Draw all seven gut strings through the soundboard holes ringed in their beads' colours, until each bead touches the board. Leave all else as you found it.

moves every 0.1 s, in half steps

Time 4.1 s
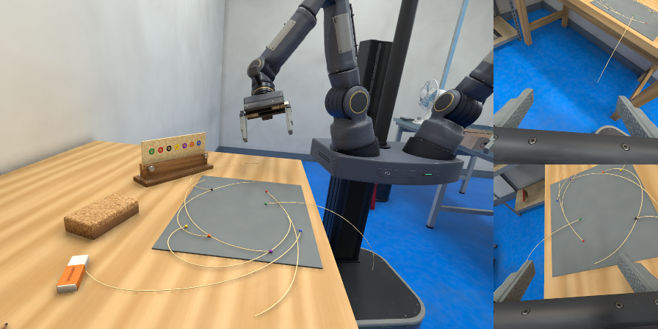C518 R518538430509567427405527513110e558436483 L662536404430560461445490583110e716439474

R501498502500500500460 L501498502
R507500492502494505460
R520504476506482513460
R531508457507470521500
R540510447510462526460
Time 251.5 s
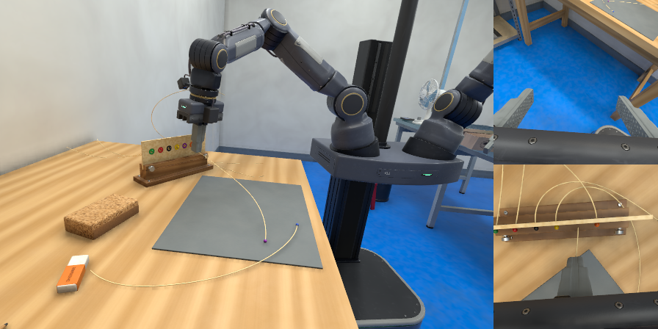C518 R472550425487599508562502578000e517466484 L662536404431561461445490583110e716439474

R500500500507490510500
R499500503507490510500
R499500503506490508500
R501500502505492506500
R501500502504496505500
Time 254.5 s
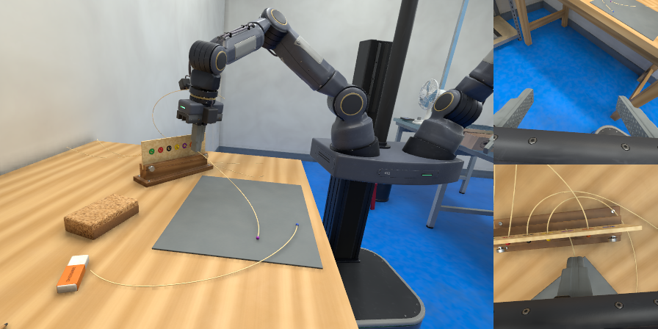C518 R470551429488599508566502575000e517466487 L662536404431561461445490583110e716439474

R474494516
R478496514
R485496511
hold
hold
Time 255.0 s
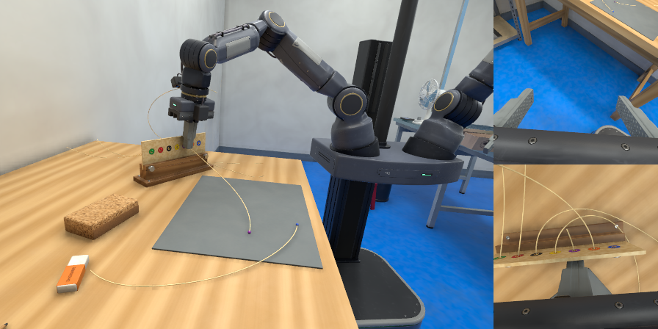C518 R465550432488599508566502575000e516467487 L662536405431561461445490583110e716439474

hold
hold
R503498501498500501520
hold
hold
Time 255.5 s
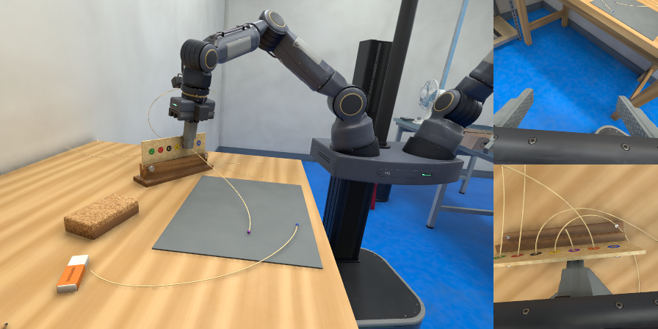C518 R465550432488599508566502575000e516467488 L662536405431561461445490583110e716439474

hold
hold
hold
hold
hold
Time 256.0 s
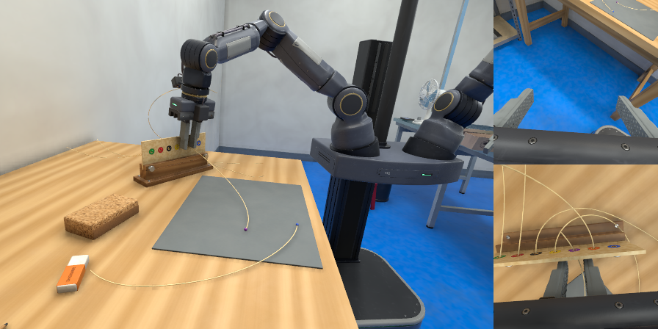C518 R465550432488599508566502575020e516467488 L662536405431561461445490583110e716439474

R504486500
R511466495
R501450502502498499500
R476444520
R459468531501498497500
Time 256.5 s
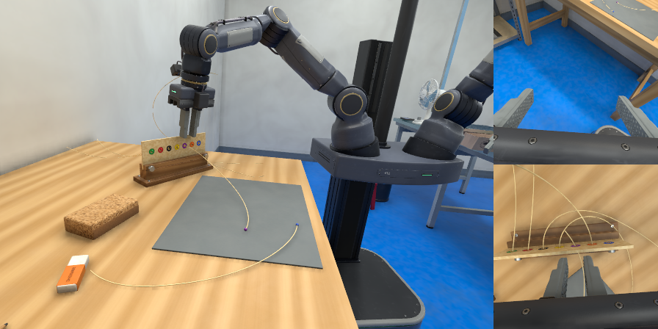C518 R464541433488599508565502576020e518464487 L662536404431560461445490583110e716439474

R458506530e480526509
R473536519e479530507
R489542509e484524503
R500536504
R503530501500498500500
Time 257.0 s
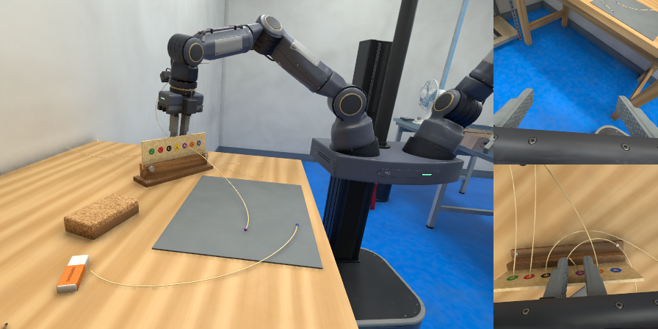C518 R457548437489599508565501576020e514470489 L662536405431561461445490583110e716439474

R503520501
hold
hold
hold
hold
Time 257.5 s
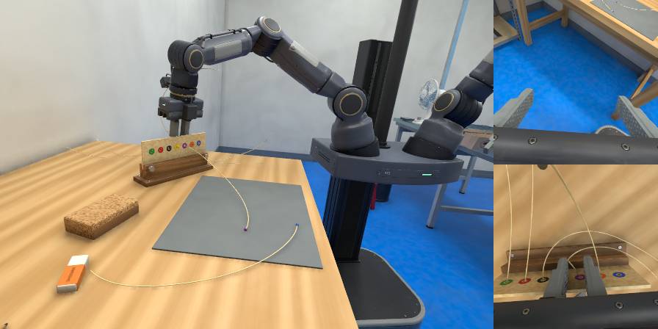C518 R457551437489599508564500577020e514471489 L662536405431561461445490583110e716439474

hold
hold
hold
hold
hold
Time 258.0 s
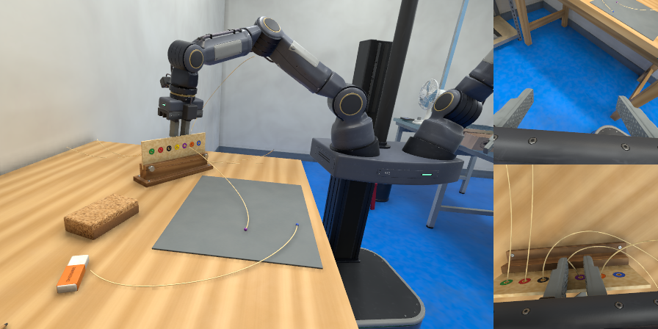C518 R457551437489599508564500577020e514471489 L662536405431561461445490583110e716439474

hold
hold
hold
hold
hold
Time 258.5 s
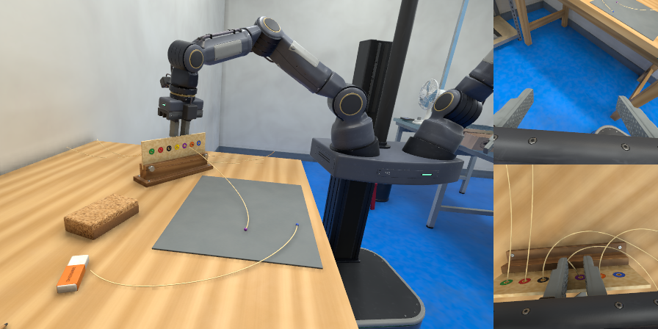C518 R457551437489599508564500577020e514471489 L662536405431561461445490583110e716439474

hold
hold
hold
hold
hold
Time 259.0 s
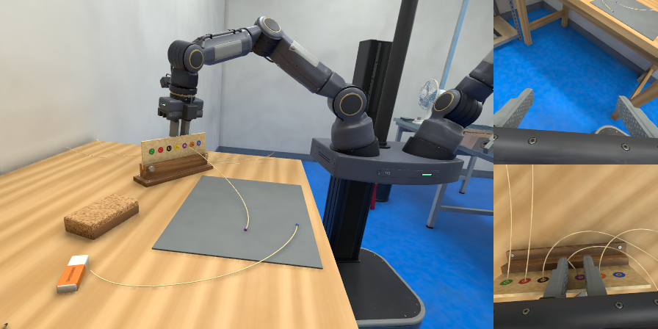C518 R457551437489599508564500577020e514471489 L662536405431561461445490583110e716439474

hold
R501498502500500500480
hold
hold
hold
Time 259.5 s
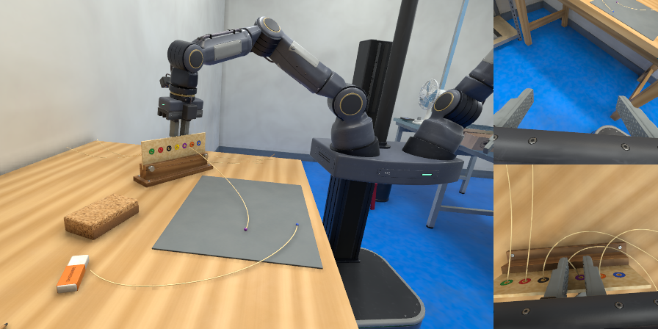C518 R457551437489599508564500577011e514471489 L662536405431561461445490583110e716439474

hold
hold
R500498504501500502500
R485494520502500505500
R466488537507498510500
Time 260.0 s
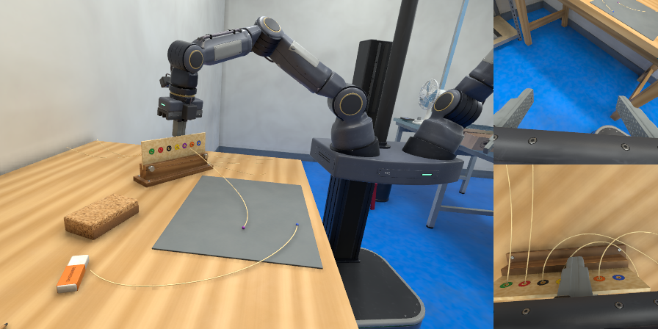C518 R456551439488599510564501577000e514471489 L662536404431561461445490583110e716439474

R455484555511498515500
R451484566513498518500
R456486572514496522500
R459488575518494525500e515480519
R459488580519494527500e515480519
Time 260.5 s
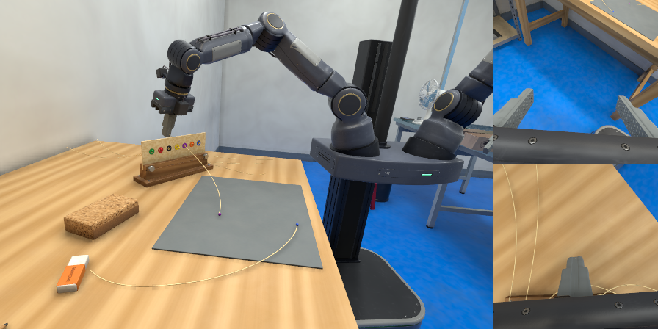C518 R443547456470593522561501579000e517467492 L662536405431560461445490583110e716439474

R459490580519496527500e515482515
R455490586519496527500e515484513
R453492587519496527500e510490513
R452494588519496527500e504496514
R451498586517496523500
